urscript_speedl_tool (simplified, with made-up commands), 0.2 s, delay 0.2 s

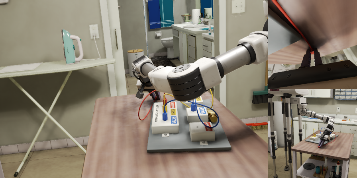R 66 404 1256, 24 79 57, -92 0 39, 12. Base. Camera 420, -2 27 96, 100 9 0

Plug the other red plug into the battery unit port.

speedl(in_tool([-0.100, -0.004, -0.146, -0.02, 0.65, -0.03]), a=5)
rq_move(254)
set_base([0.000, 0.000, 0.00])
